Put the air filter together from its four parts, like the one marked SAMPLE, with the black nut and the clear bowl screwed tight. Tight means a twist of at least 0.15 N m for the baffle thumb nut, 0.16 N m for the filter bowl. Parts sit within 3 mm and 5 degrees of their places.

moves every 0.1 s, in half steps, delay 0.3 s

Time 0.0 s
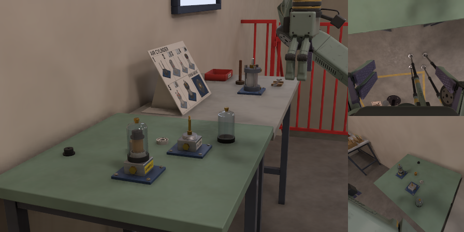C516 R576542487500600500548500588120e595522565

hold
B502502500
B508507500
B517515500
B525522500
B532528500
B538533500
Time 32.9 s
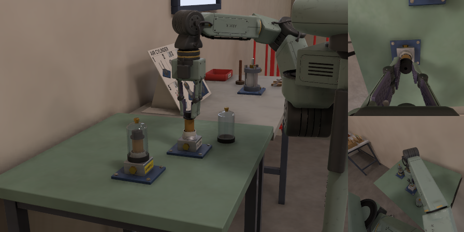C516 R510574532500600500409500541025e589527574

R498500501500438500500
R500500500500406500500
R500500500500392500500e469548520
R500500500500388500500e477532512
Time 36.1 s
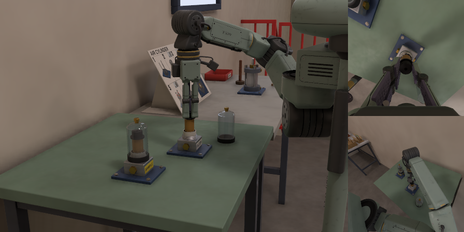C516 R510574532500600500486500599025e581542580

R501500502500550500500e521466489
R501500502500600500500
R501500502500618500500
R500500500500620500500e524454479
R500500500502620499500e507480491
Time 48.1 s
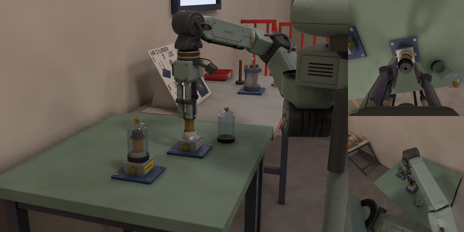C516 R510574532500600500544500590036e583539579

R500500500500484500500
R501500502
hold
R501500502500500500491
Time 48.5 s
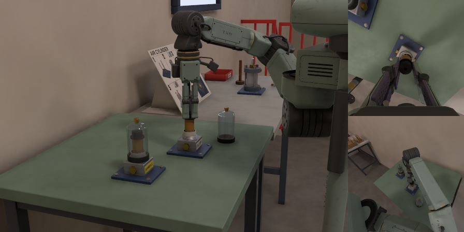C516 R510575532500600500486500599026e583540579

hold
hold
R501500502500552500500e519468488
R501500502500602500500
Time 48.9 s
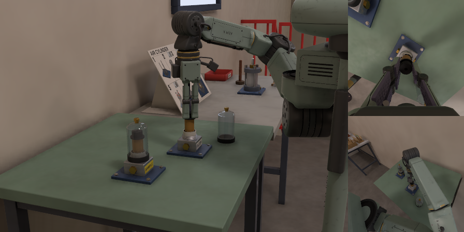C516 R510575532500600500484500599025e583539579

R501500502502616499500
R501500502502618499500e515468485
R503500501500622500500e505494496
R502500499500622500500e500500500
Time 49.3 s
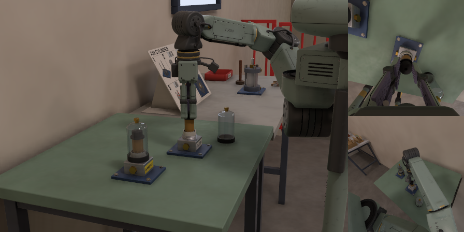C516 R510575532500600500520500598025e586533577

R502500499500616500500e499498498
R500500500500618500500e497500499
R499500498500616500500e497500499
R499500498500616500500e497500499
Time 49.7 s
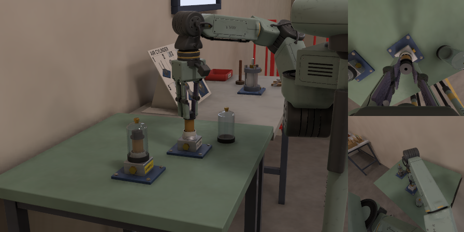C516 R510575532500600500589500545025e589529575

R499500498500618500500e496500500
R497500499500618500500e496500502
R497500499500616500500e494502502
R497500499500620500500e497498499
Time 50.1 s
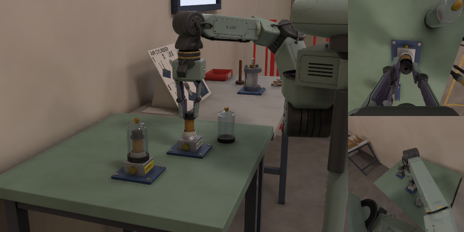C516 R511575532500600500591500459025e589529575

R496500500500616500500e499498498
R496500500500618500500e497500499
R496500500500620500500e498500501
R496500502501620502500e498500501
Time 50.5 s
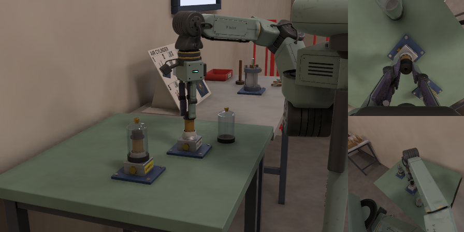C516 R511575532500600501525500403025e589529575

R496500502501616502500e496504502
R496500502501620502500e500500500
R496500502502618499500e500498500
R497500503502620499500e499498498
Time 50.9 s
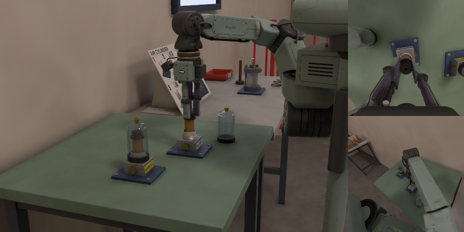C516 R511575532501600500441500420025e588529575

R497500503502620499500e503494497
R497500503502610499500
R497500503502566499500e513468484
R499500503502524499500
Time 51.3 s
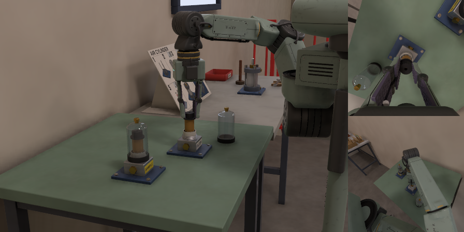C516 R510575532500600500400500496025e588529575

hold
hold
R500500500500500500500
hold
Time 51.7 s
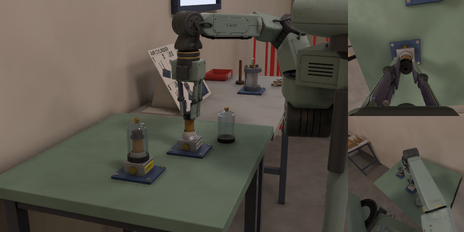C516 R510575532500600500412500547025e590525572

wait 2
R499500503500488500514e490522513
R499500503500470500511
R499500503500436500500e478546525
R500500500500404500500
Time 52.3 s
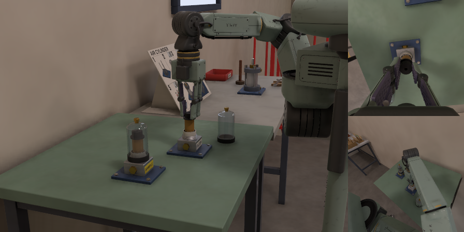C516 R510575532500600500412500548025e590525572

R500500500500390500500
R500500500500388500500e483528512
R499500498500388500500e493510503
R500500500500388500500e497500499
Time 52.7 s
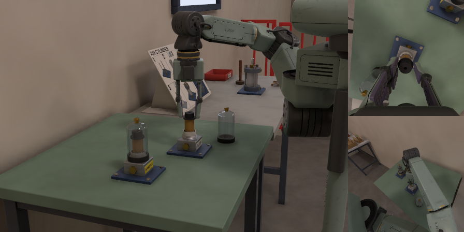C516 R510575532500600500400500494036e586535578

R500502500500386500500e503494497
R500500500500386500500e504494498
R502500499500388500500e502496499
R500500500500386500500e498502501
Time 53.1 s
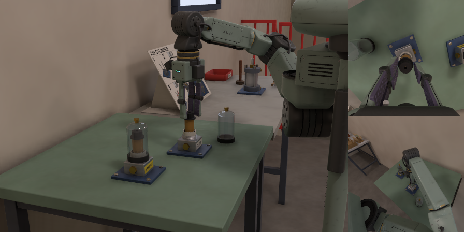C516 R510575532500600500439500421036e583539579

R500500500500388500500e500500500
R500500500500390500500e500500500
R502500499500390500500e502498499
R500500500498388501500e501504502
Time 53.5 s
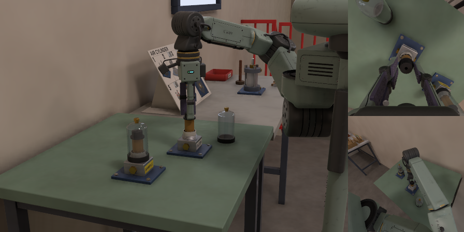C516 R510575532500600500521500402036e583538579

R501500502500386500500e500502500
R501500502500386500500e503494497
R500500500500388500500e504496498
R500500500500386500500e494506502
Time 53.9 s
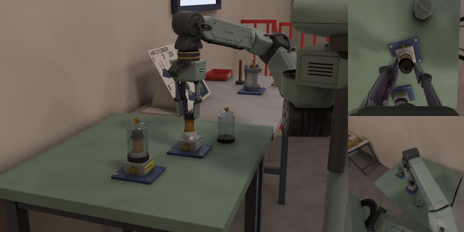C516 R510575532500600500587500451036e583539579

R500500500500386500500e496506502
R500500500500390500500e503494497
R500500500500388500500e501496497
R500500500500394500482e496504502
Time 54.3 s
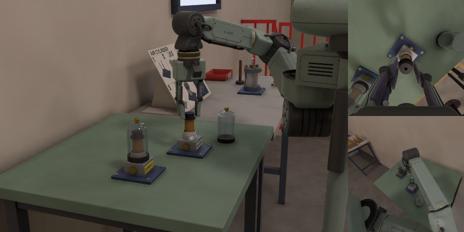C516 R510575532500600500594500534036e583539579

R498500501500424500500
R498500501500458500500e498500501
R500500500499482498500
hold
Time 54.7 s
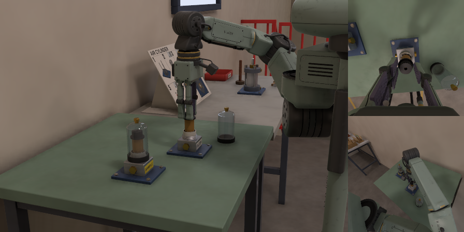C516 R510575532500600500547500588036e584539579

R503500501500500500500
R503500501500500500491
hold
hold
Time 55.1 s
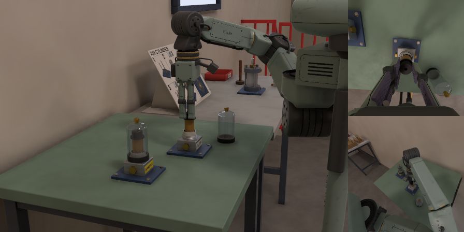C516 R510575532500600500530500596025e583539579

R502500499500546500500e517470488
R502500499500592500500
R502500499500610500500
R502500499500610500500e516466482
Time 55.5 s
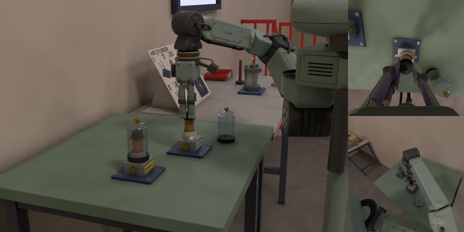C516 R510575532500600500533500594025e583539579

R502500499499608498500e500494496
R500500500499612498500e496502500
R499500498502608499500e493508505
R499500498502610499500e494504502
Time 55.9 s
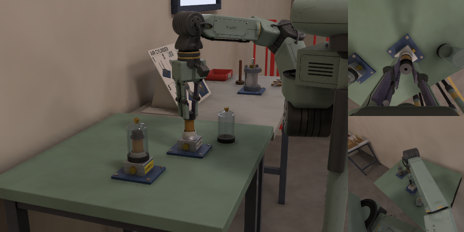C516 R510575533500600500591500541025e589529575

R499500498500608500500e497498499
R497500499500610500500e498500501
R497500499500608500500e496502502
R497500499500608500500e499498498
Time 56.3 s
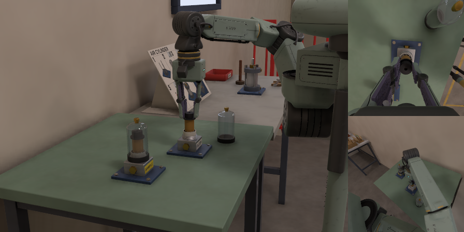C516 R511575532500600501592500460025e588530575

R496500500500606500500e501494497
R496500500500608500500e498500501
R496500500501612502500e497504503
R496500500501610502500e500500500
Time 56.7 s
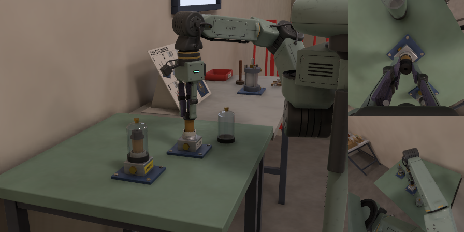C516 R511575532501600500534500406025e588530575

R496500502501608502500e501496497
R496500502501606502500e500502500
R496500502503598501500e498502501
R497500503503586501500e500500500
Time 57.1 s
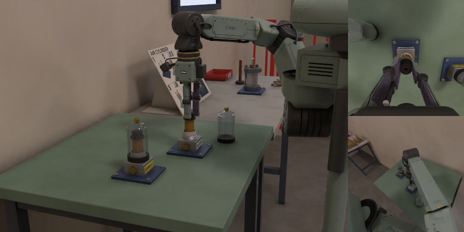C516 R511575532501600500462500407025e588530575

R497500503502578499500e497504503
R497500503500572500500e498502501
R497500503501566502500e504490494
R497500503503560501500e500500500
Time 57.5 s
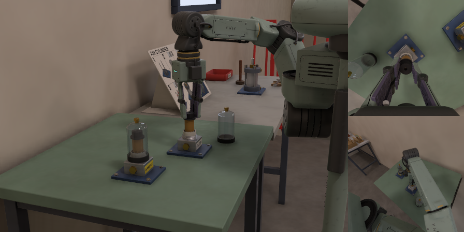C516 R510575532500600500407500463025e588530575

R498500501502552499500e499502503
R498500501500544500500
R498500501500534500500
R498500501500524500500
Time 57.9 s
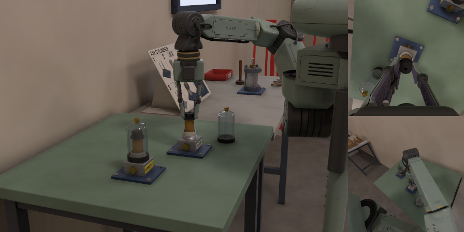C516 R510575532500600501400500509025e588530575

R498500501500514500500
hold
hold
R498500501500502500516
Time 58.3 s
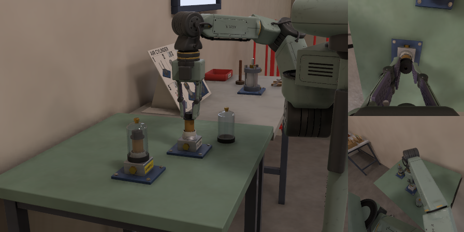C516 R510575532500600500405500530025e589528574

hold
hold
hold
hold
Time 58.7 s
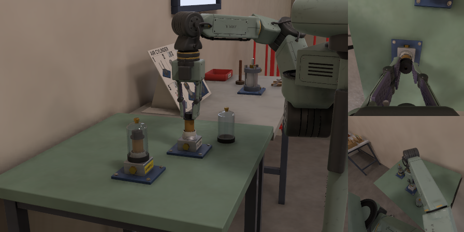C516 R510575532500600500405500531027e589527574

hold
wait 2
R501490502500480500537
R503480503500456500500
R509470507500430500500
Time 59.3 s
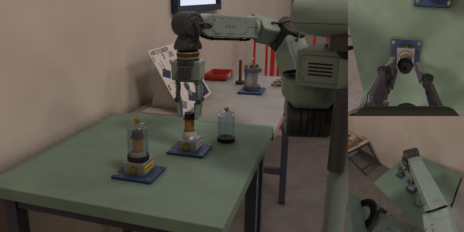C516 R510575532500600500405500532041e589527574

R518466512500412500500e488548523
R531468521500404500500e513536516
R541476530500404500500e548508499
R550484535500402500500e566498491
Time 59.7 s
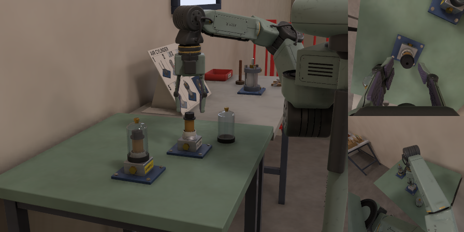C516 R512570534500600501400500492059e588531576

R552490534499404498500e568502490
R551496537499402498500e570500485
R551500537500402500500e572500480
R552504534500402500500e576494474
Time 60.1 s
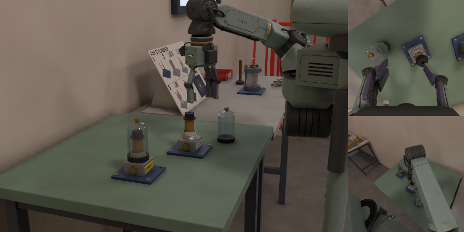C516 R521565540500600500431500428078e596535577

R552510534500402500500e571498472
R544516531502402499500e562500473
R538522527502404499500e552504475
R525524517499424498500e533508486
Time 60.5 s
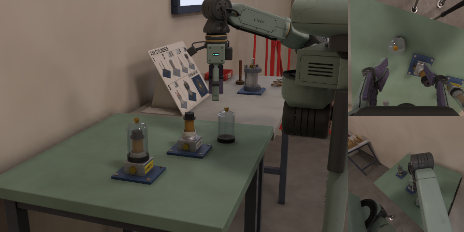C516 R532565548500600500497500400078e612536573

R513524510500446500500e523502488
R504518505500470500500e514498492
R503510501
hold
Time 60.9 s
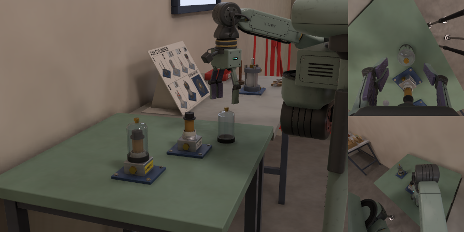C516 R539570553500600500557500418078e623537568

hold
hold
R502516499
R502534499
R502552499
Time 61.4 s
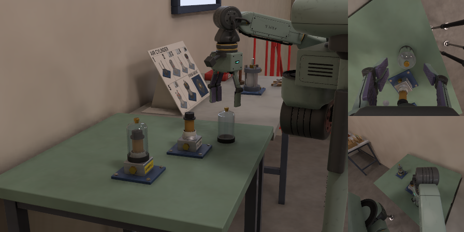C516 R540572553500600500564500423078e625537567

R500562500
R500556500
R500542500500500500487
R500526500
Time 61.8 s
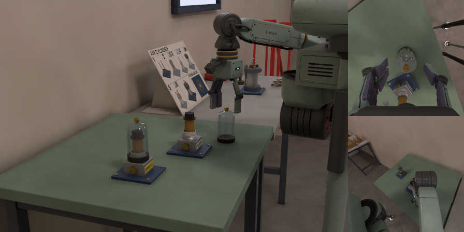C516 R540579553500600500564500423078e626540568

R500514500
hold
hold
R500500500500500500479
